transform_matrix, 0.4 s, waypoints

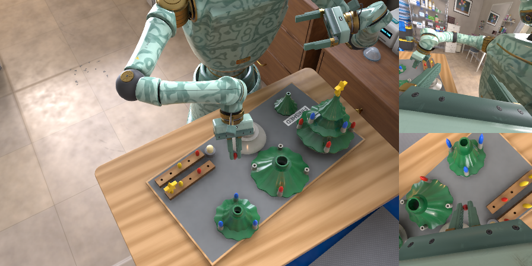R 582 -226 103, 42 -9 -90, -20 -98 1, 12. L 383 82 308, -29 -94 -16, -96 29 3, 110. Base. Camera 1138 -502 1115, -54 17 -82, 36 93 -5
right matrix: 0.887 -0.201 0.416 0.582 -0.178 -0.980 -0.093 -0.226 0.427 0.008 -0.904 0.103; gripper: 0.012
left matrix: -0.018 -0.957 -0.291 0.383 -0.160 0.290 -0.944 0.082 0.987 0.030 -0.158 0.308; gripper: 0.110
base: 0.000 0.000 0.000

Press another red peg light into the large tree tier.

right matrix: 0.901 -0.032 0.433 0.589 -0.026 -0.999 -0.018 -0.170 0.433 0.005 -0.901 0.079; gripper: 0.000
left matrix: -0.018 -0.957 -0.291 0.383 -0.159 0.290 -0.944 0.082 0.987 0.029 -0.158 0.308
base: 0.001 -0.001 0.000
